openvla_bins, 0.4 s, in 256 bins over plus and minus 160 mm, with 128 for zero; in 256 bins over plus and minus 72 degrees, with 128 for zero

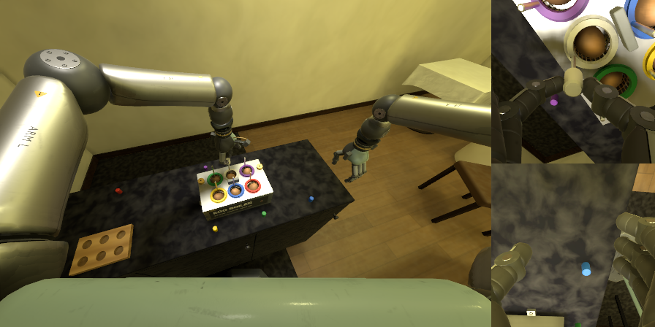R 429 27 721, 2 62 78, 42 71 -57, 77, tips 0 -49 145, 23 47 147, 0 46 147, -23 47 146. L -76 -19 699, 1 61 79, -32 75 -57, 13, tips 0 16 145, 23 -84 143, 0 -14 146, -23 -81 144. Base. Head 0 52. Camera 1613, 0 -62 -79

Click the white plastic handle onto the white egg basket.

128 128 128 128 128 128 158 128 128 128 128 128 128 128 128 128 128 128 128 127 130 130 128 128 128 0 128 125 126 128 127 127 128 132 126 128 128 128 128 128 128 128 128
